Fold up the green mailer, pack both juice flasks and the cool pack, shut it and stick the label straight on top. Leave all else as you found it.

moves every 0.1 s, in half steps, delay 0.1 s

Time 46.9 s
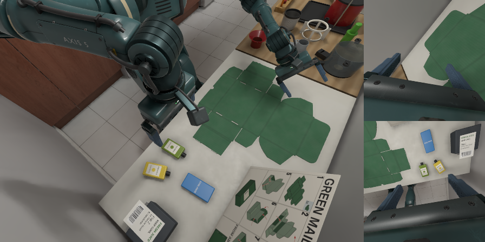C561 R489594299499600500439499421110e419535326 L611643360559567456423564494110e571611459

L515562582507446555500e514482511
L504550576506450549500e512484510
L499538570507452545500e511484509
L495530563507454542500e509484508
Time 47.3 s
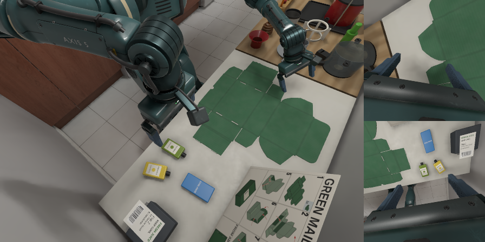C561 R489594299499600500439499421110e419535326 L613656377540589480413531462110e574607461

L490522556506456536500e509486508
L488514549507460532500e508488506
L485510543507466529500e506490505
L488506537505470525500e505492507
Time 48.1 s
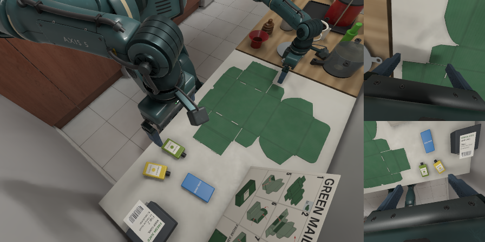C561 R489594299499600500439499421110e419534326 L609661395505600498434502425110e577602465

L496500507502494507500
hold
L500500500
hold
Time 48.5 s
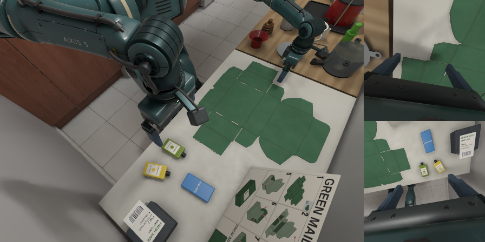C561 R489594299499600500439499421110e419535326 L608661397499600500439500421110e577602465

hold
R486516507500500500460 L500510500501500498460
R470534514500500500460 L500520500501500498460
R452554520500500500460 L497524500500500500460
R440568528500500500460 L499522502498500499460
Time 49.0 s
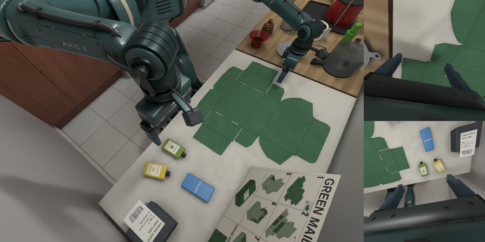C561 R487597300499600500439499421103e416537326 L608662397500600501439500421104e577602465

R436572530500500500460 L500512500498500499460
R438572531500500500460 L500504500500500500460
R454558524500500500460 L498500499500500500460
R473540517502500501460 L498500499500500500460
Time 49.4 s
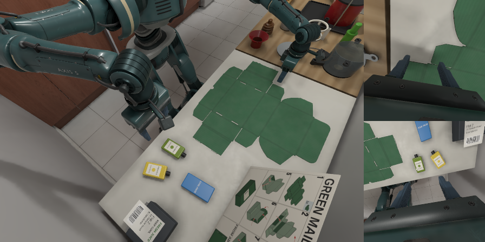C561 R474611306499600499439499421067e400553326 L608666397501600500439500421068e576604465

R479532513502500501460 L502500501500500500460
R481530513500498500460 L502500501500500500460
R484532513500498500464 L500498500500500500463
R504532511e513612500 L498500499
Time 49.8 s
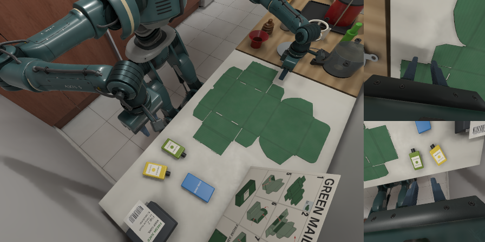C561 R467621310500600500439500421027e394572327 L608666397501600500439500421028e576604465

R527534512e533570491
R541530510e543550486
R552530509e554556485
R577528507e579560480
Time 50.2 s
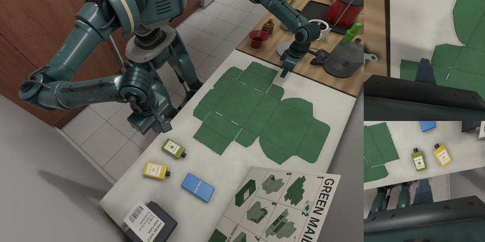C561 R471628312499600500439499421000e400591325 L608666397500600500439500421000e576604465

R597522505e599544475
R604522506e599520475
R604522506e595506480
R604522506e591500484
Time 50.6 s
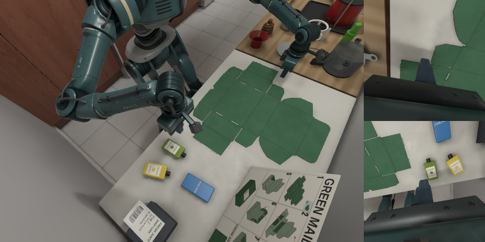C561 R490634314499600500439500421000e419600320 L608666397500600500439500421000e576604465

R604524503e593502491
R604524503500500497500
R603524505
R601524506
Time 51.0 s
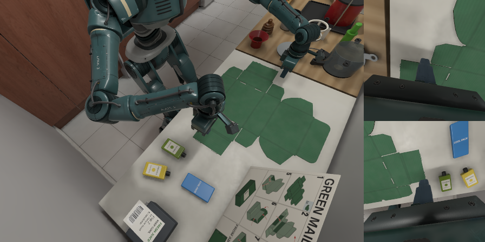C561 R513640314499600500439500421000e441602319 L608666397500600500439500421000e576604465

R603530505
R597540502
R584554499
R556574495
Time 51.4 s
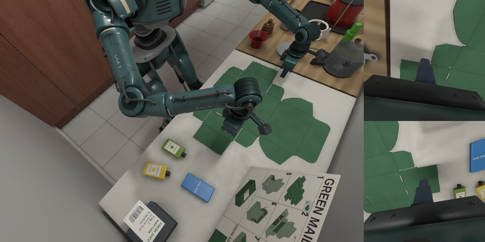C561 R535647315499600500439500421000e463603324 L608666397500600500439500421000e576604465

R535586492
R516576493500500497500
R505552494
R500526497
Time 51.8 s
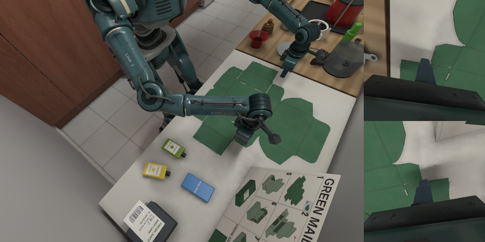C561 R544662314500600500439500421000e471607330 L608666397500600500439500421000e576604465

hold
hold
R499518494 L504514495
R499536492 L508528491
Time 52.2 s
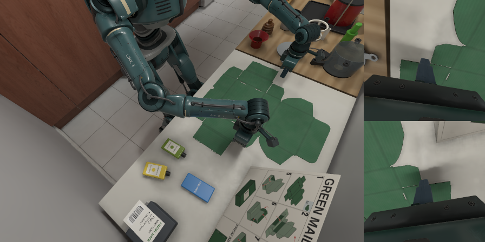C561 R544666314500600500439500421000e471608331 L608666397500600500439500421000e576604465

R498548490 L506540489
R499552489500502500500 L506544489
R499546494 L505540494
R500532500 L503528497
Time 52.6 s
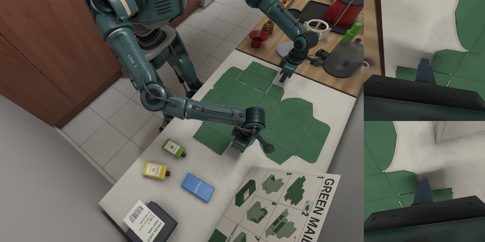C561 R544675312500600500438500421000e473611333 L609674395500600500439500421000e574606460

R500516500 L500516500
hold
hold
R506504508 L492504491
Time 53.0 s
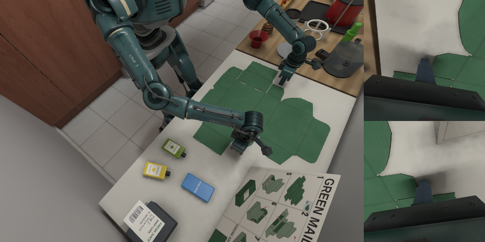C561 R544679312500600500438500421000e474612334 L610677394501600500439500421000e573607458

R513502516 L486502483
R516500521 L486502483
R512500517
R506496508
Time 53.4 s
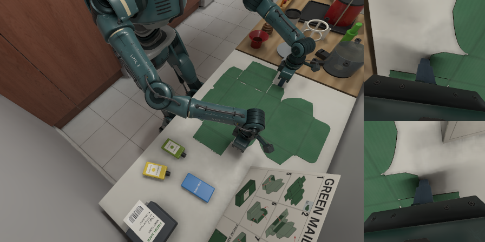C561 R545679314500600500438500421000e475612335 L608677392501600500439501421000e572607457

R505490507
R505482507507498495500
R506476508515498489500e483492486
R510470513522500482500
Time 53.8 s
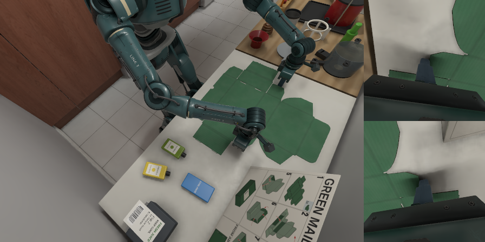C561 R546676315502600502438503421000e474612335 L608677392501600500439501421000e572607457

R514464517528500479500
R519464524530498476500
R524462530532498474500
R532464542530500476500
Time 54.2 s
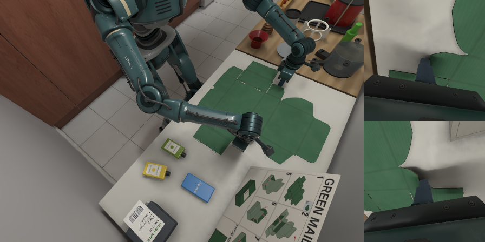C561 R548669317517596521441527424000e470611332 L608677392501600500439501421000e572607457

R539470553528500479500
R544486560519498487500
R545500558
R543528554495500503500
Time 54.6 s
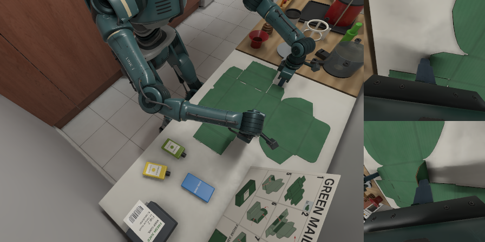C561 R557664328529589537446546430000e470613333 L608677392501600500439501421000e572607457

R538550548488500508500
R531554538487500510500
R522546526490500509500
R511532515
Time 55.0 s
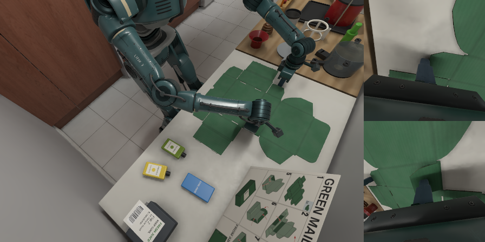C561 R564674338523593530443537427000e479615341 L608677392501600500439501421000e572607457

R505518504 L495502496
R502510501 L494502492
L490500490
L491496490499502502500
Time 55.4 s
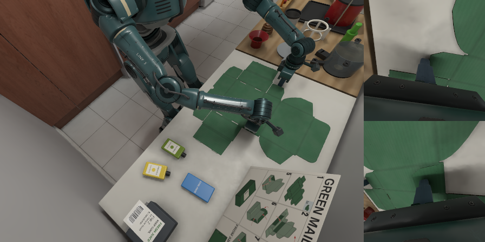C561 R565676339522593528443536426000e482615343 L608677392501600501439501420000e572607456

L492492488
L492484488492502506500
L490476487484500513500
L487470484476500519500
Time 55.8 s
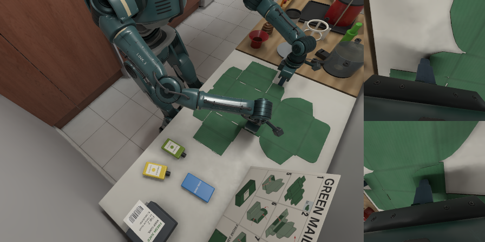C561 R565676339522594528443535426000e482615343 L608674392499600498439498421000e572607457

L485468480471502523500
L479466472470502524500
R502508504501500498500 L473464464470500524500e506500518
L464466452468500526500
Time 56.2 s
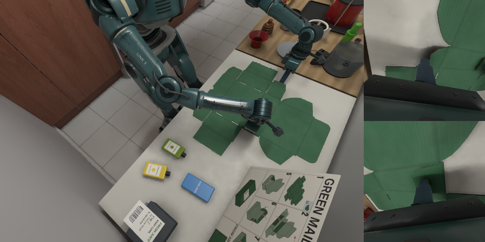C561 R565676339522594528442535426000e482615343 L606667389484596479441474423000e574607463

L458474444470502524500
L459484446481500513500
L456500443495500503500
L458528444505500497500
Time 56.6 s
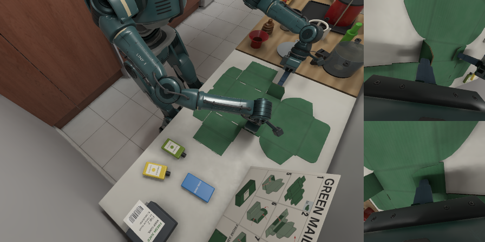C561 R565676339522593528443535426000e482615343 L596662378472589463446454430000e574609463

L463550451512500492500
L469554462513500490500
L480546473510500490500
L489534485
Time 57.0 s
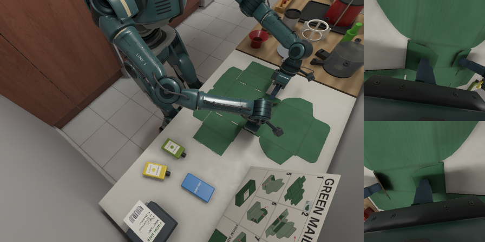C561 R565676339522593528443536426000e482615343 L589672368477593470443462427000e568610451

R500506503 L497518495501500498500
R496490499 L505494504
R489470491499500502500 L511472512503500500500
R477452471491502508500 L524454528511500493500
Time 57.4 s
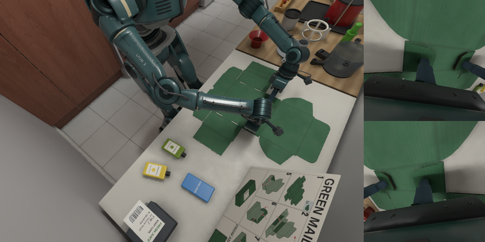C561 R565675339522593528443535426000e481615343 L589673367478594472443465426000e567611449

R468450458480500515500e488468467 L532450542518500484500
R457466446475500521500 L543464554525500479500
R448480444475500521500 L544480565528500479500e523472522
R432492467480500515500 L516490575521500484500e525488552
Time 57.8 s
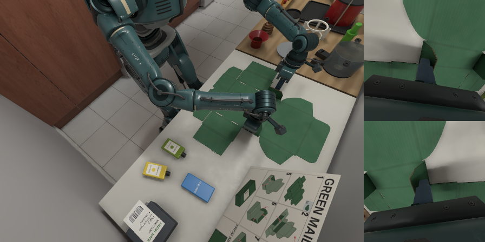C561 R557666329510599513439517422000e478610336 L596664377490599487439484422000e572605453

R414498497485500511500 L481496583513500490500
R407502521492500506500 L455502585507500495500
R407504534496500505500 L444504583504500498500
R404506540 L438504581504500498500
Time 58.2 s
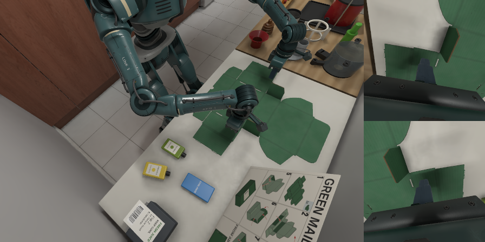C561 R538665329504600503438505421000e464612330 L591663396498600496439495421000e576606469

R403506542500500503500 L437504583
R403506542497500503500 L437502583503500500500e499498582
R407504540 L438504581503500500500
R407510540500500503500 L436510580503500500500
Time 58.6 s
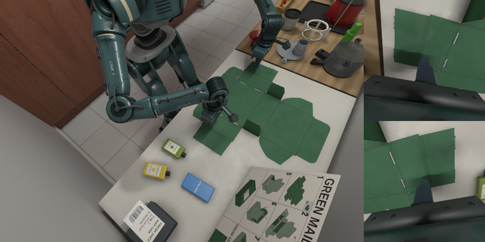C561 R520666337502600501438502421000e445615326 L579664412500600498439498421000e577607488

R411518538500500503500 L440518575503500500500
R436540530 L455540554503500500500
R464560522e470508509 L472560531
R485558511e491510508 L485556511
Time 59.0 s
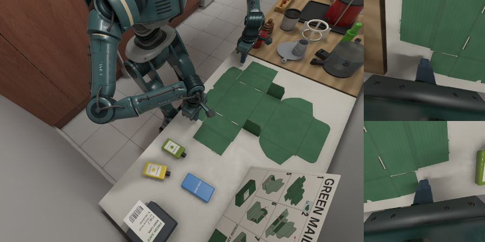C561 R500672345501600500439500421000e429615326 L566670428501600500439500421000e574608502

R497542503 L495540503
R502522501 L498522499
hold
hold
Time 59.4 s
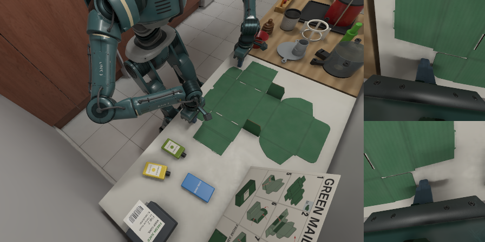C561 R499678346500600500439500421000e428617327 L565677429501600500439500421000e572611503

R508506509 L492504491
R513502516500502500500 L484502484
R516500521 L484502484
R511498515
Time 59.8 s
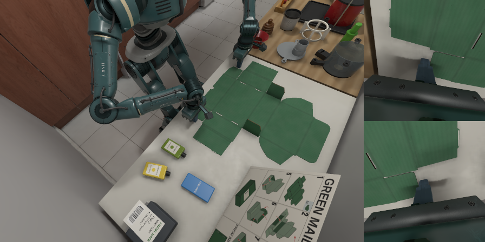C561 R500678347499600499438499422000e429618328 L564677428501600500439501421000e572611501

R506496505 L495502496
R505490504
R506482505508498494500
R506476508515498489500
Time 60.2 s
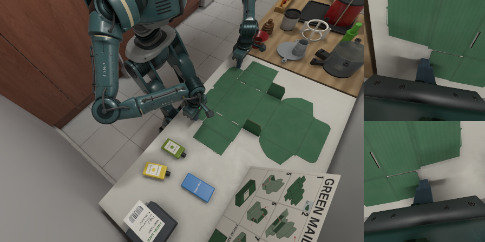C561 R502677349500600500438500422000e431618328 L563677427501600500439501421000e572612501

R507472511521500484500
R510466516528500479500
R518462522530500476500
R524462530532498474500
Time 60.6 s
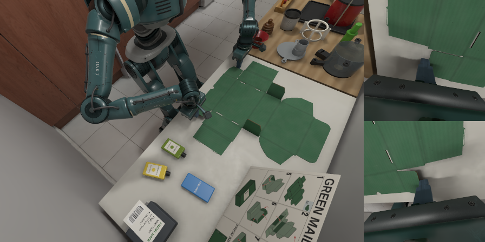C561 R503671351512598516439520423000e424615327 L563677427501600500439501421000e572612501

R531464541530498476500
R536470548528500479500
R542480553517500486500
R546500557
